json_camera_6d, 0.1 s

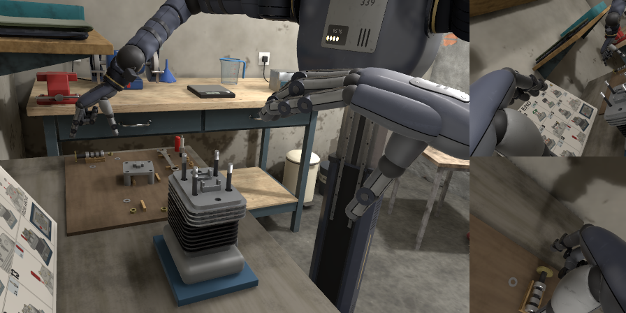R -381 -65 969, -8 93 36, -91 8 -41, 66, tips 15 -8 124, 15 101 125, 6 44 74, -10 40 67, -21 39 60. L 81 1 344, -57 53 63, 55 81 -18, 96, tips 15 12 123, 21 -106 124, 4 -107 125, -13 -107 121, -28 -103 103. Base. Camera 1286, 7 -93 -36
{"right": {"position": [-0.381, -0.065, 0.969], "rotation": [0.409, 0.355, -0.841, -0.909, 0.080, -0.408], "gripper": 0.066, "thumb": [0.015, -0.008, 0.124], "index": [0.015, 0.101, 0.125], "middle": [0.006, 0.044, 0.074], "ring": [-0.010, 0.040, 0.067], "little": [-0.021, 0.039, 0.060]}, "left": {"position": [0.081, 0.001, 0.344], "rotation": [0.611, -0.245, 0.753, 0.553, 0.812, -0.185], "gripper": 0.096, "thumb": [0.015, 0.012, 0.123], "index": [0.021, -0.106, 0.124], "middle": [0.004, -0.107, 0.125], "ring": [-0.013, -0.107, 0.121], "little": [-0.028, -0.103, 0.103]}, "base": [0.000, 0.000, 0.000]}

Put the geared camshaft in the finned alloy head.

{"right": {"position": [-0.396, -0.053, 0.991], "rotation": [0.408, 0.363, -0.838, -0.909, 0.074, -0.411], "gripper": 0.066, "thumb": [0.015, -0.009, 0.124], "index": [0.015, 0.101, 0.125], "middle": [0.006, 0.044, 0.074], "ring": [-0.010, 0.040, 0.067], "little": [-0.020, 0.039, 0.061]}, "left": {"position": [0.081, 0.001, 0.343], "rotation": [0.611, -0.246, 0.752, 0.554, 0.812, -0.185], "gripper": 0.096, "thumb": [0.016, 0.012, 0.123], "index": [0.021, -0.106, 0.124], "middle": [0.004, -0.106, 0.125], "ring": [-0.013, -0.107, 0.122], "little": [-0.028, -0.105, 0.103]}, "base": [0.000, 0.000, 0.000]}
